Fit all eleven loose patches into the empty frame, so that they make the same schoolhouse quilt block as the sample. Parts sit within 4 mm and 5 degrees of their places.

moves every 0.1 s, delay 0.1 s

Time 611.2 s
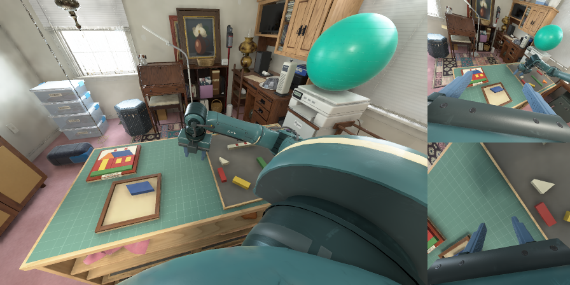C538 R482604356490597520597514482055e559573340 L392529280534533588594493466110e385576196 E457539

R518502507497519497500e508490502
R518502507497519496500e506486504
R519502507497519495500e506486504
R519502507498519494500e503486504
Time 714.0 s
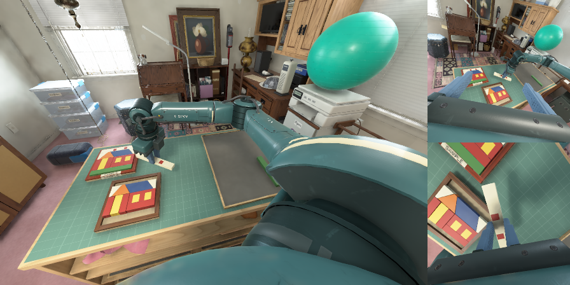C538 R441602348489599509529495596022e524551348 L392528280534533588594493466110e385576196 E457539

R478507487497481494500
R478508487498481494500
R477508487498481495500
R477507487498482497500
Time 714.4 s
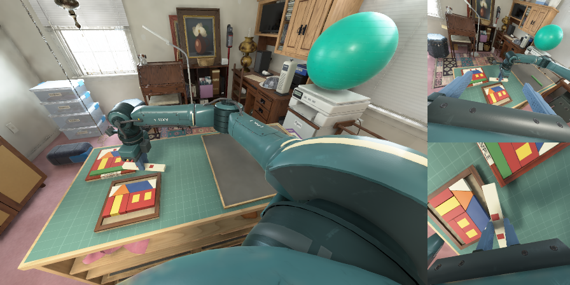C538 R432606343497600503501497600022e511551344 L392528280534533588594493466110e385575196 E457539

R479507489499484498500
R483509491500486499500
R487510493500490499500
R493510496500494500500
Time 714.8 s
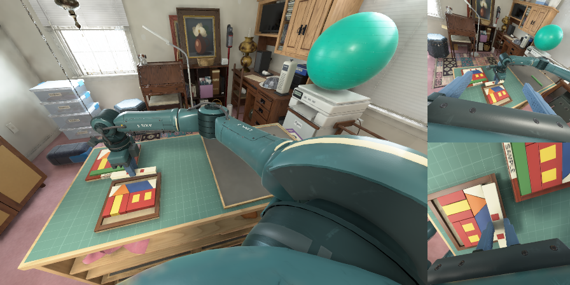C538 R424609339500600501479499598022e500552339 L392528280534533588594493466110e385575196 E457539

R497509499
R500507500
hold
R500501500
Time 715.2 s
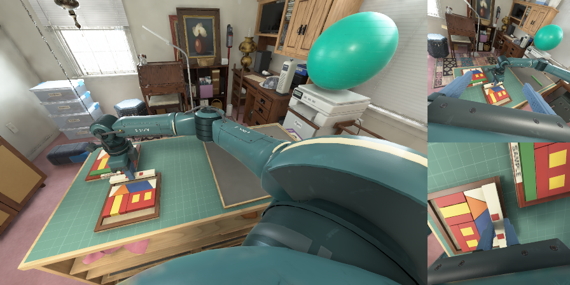C538 R423612338500600501475499597022e498554337 L392528280534533588594493466110e385576196 E457539

hold
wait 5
R501502499499500499500
R501504499
R501507499
